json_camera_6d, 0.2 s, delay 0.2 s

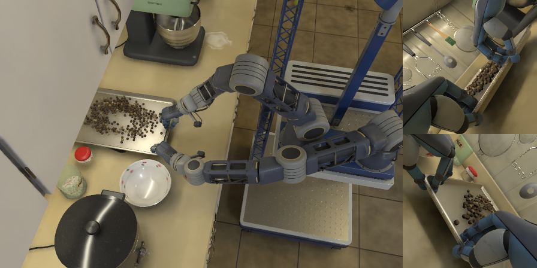R -132 -33 1551, -17 52 84, -98 -3 -18, 3, tips 16 27 104, 19 44 105, 4 41 103, -11 40 102. L -158 62 1495, -43 10 90, 64 74 22, 0, tips 9 -29 104, 20 -40 105, 3 -42 104, -9 -51 103. Camera 1341, -1 -52 -86
{"right": {"position": [-0.132, -0.033, 1.551], "rotation": [0.073, 0.853, -0.517, -0.983, -0.027, -0.183], "gripper": 0.003, "thumb": [0.016, 0.027, 0.104], "index": [0.019, 0.044, 0.105], "middle": [0.004, 0.041, 0.103], "ring": [-0.011, 0.040, 0.102]}, "left": {"position": [-0.158, 0.062, 1.495], "rotation": [0.643, -0.666, 0.377, 0.636, 0.739, 0.222], "gripper": 0.000, "thumb": [0.009, -0.029, 0.104], "index": [0.020, -0.040, 0.105], "middle": [0.003, -0.042, 0.104], "ring": [-0.009, -0.051, 0.103]}}

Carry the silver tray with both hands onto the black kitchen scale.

{"right": {"position": [-0.131, -0.033, 1.552], "rotation": [0.076, 0.854, -0.514, -0.984, -0.020, -0.179], "gripper": 0.037, "thumb": [0.014, 0.008, 0.104], "index": [0.019, 0.068, 0.104], "middle": [0.006, 0.062, 0.105], "ring": [-0.011, 0.066, 0.103]}, "left": {"position": [-0.157, 0.062, 1.495], "rotation": [0.639, -0.670, 0.377, 0.640, 0.735, 0.222], "gripper": 0.034, "thumb": [0.012, -0.009, 0.103], "index": [0.016, -0.068, 0.103], "middle": [0.003, -0.060, 0.105], "ring": [-0.009, -0.068, 0.102]}}
